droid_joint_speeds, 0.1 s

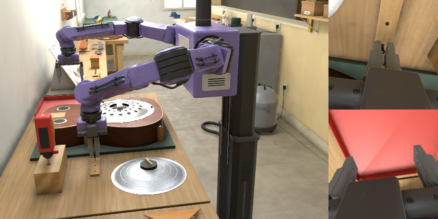R joints 102 48 73 69 -47 -104 -37, 607 -353 140, 0 0 -100, 100 0 0, 94. L joints 103 54 59 103 70 81 -67, 496 258 26, 0 0 -100, 100 0 0, 8. Torso joints 785. Base. Camera 439 1378 552, -15 -93 -32, -99 17 -2

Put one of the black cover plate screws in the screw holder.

[0.00, 0.00, 0.00, 0.00, 0.00, 0.00, 0.00, 0.00, -0.05, -0.04, 0.00, -0.05, 0.00, -0.05, 0.02, 1.00, 0.000, 0.000, 0.000, 0.00]
